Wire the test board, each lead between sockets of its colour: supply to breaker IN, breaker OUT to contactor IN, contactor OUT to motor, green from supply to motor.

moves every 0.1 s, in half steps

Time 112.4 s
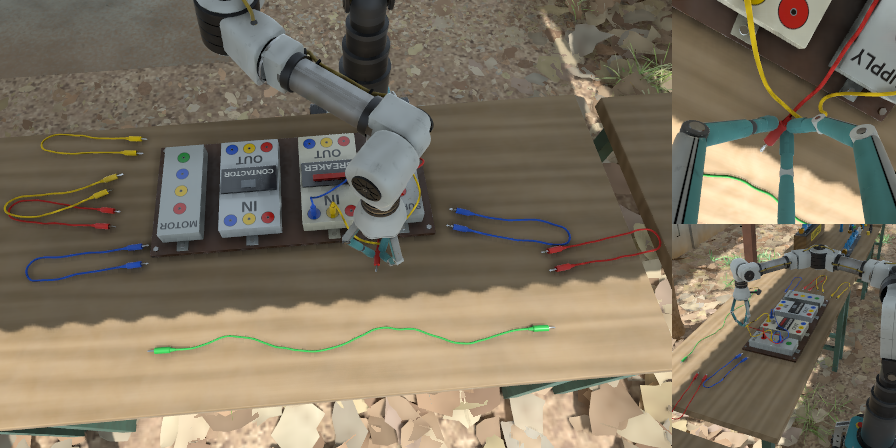C564 R513706338509600500600491501007t500487699i507506698m496506697e450631412

R481404513524566442500t500513496i488491495m509491496
R479414518528568442500t500511497i490492496m507492497
R476424528534568441500i491493496m506493497
R471436538540566441500t500512496i490492495m507492496e387522540
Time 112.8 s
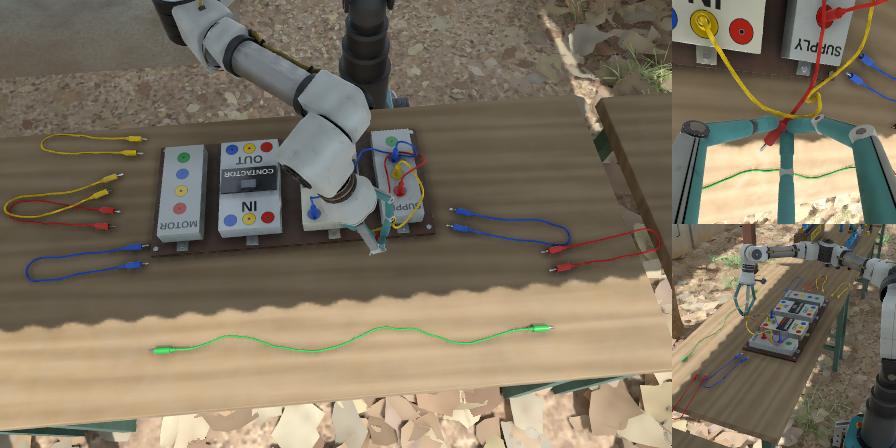C564 R512693340539592503587465465007t500487699i507506698m496506697e434630416

R467450549546562440500t500511497i491492496m506493497e383532549
R462462557550558440500t500512496i489491495m508492496e382540557
R461476565556554442500t500514495i487490494m510490495
R457488571560550443500t500516495i485489493m512489494
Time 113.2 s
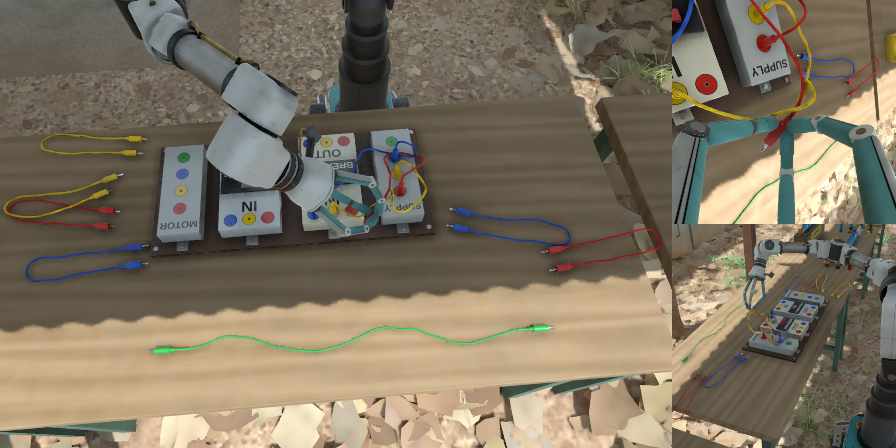C564 R508685348567574506556455431006t500487699i507506698m496506697e415635425

R457508575564546445500
R459528575566540445500
R466556561561534451500i485489493
R477578540553526458500e469574538
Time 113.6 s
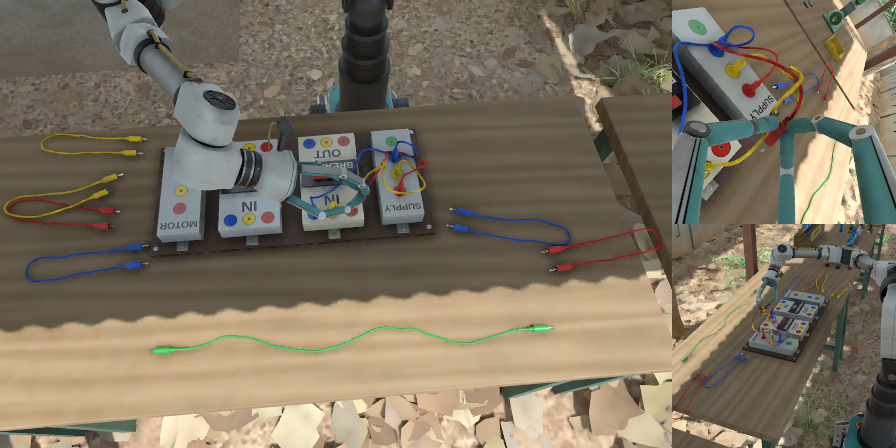C564 R504687359587549509526470408006t500487699i506506698m496506697e401646436

R489582521536516471500t500514495i487491494m509491495
R497574510t500511497i490492496m506492497
R500550506
hold
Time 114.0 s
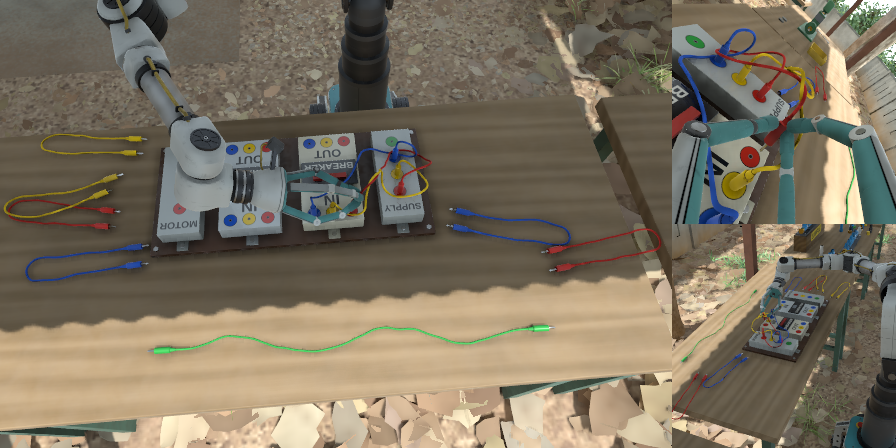C564 R502696362593536509516481403007t500487699i506506698m496506697e400653439

R502510504t500512496m507492496
hold
hold
hold
R502504502502500502500
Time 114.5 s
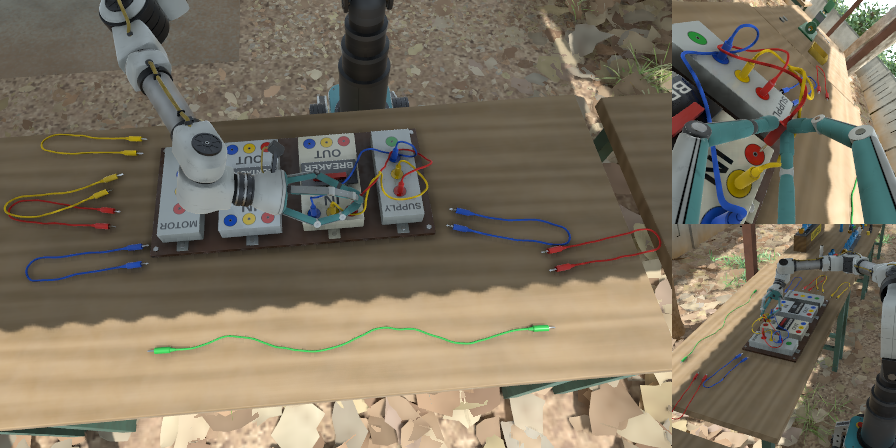C564 R502699362593536509516482403007t500487699i506506699m496506697e400654439

R504510502502502502500
R504514502
R502514502
R502512504
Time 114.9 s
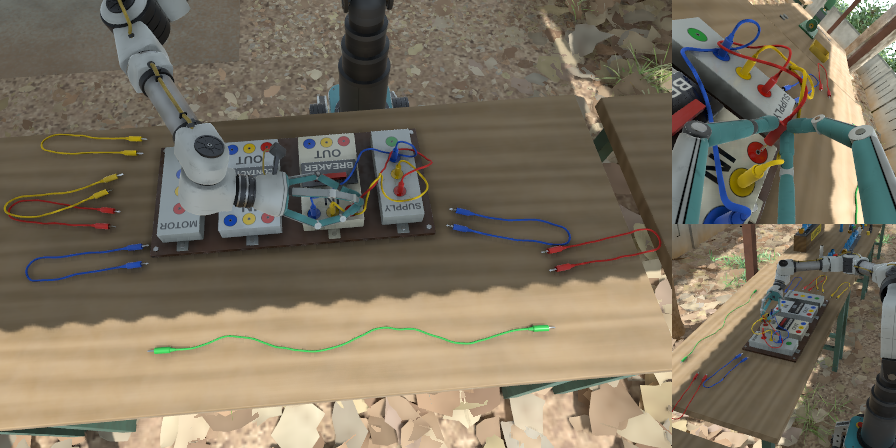C564 R503701362593536509516483403007t500487699i506506699m496506697e400655439

R500510502
R494506502
R488500501
R482498501
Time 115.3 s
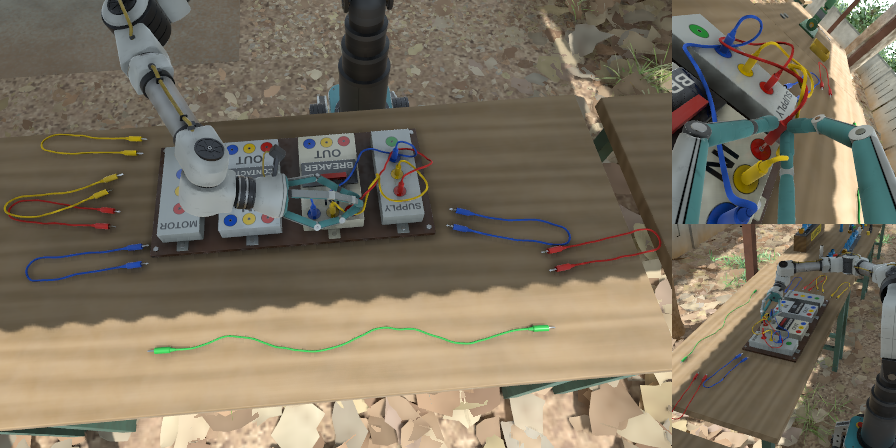C564 R502702362593536508515483403007t500487699i507506699m496506697e400656439

R480500499t500513496i489491495m508491497
R482502499t500514495i487490494m510490495
R488504501t500516494i485489492m512489494
R492506501t500517494i484488492m513489493
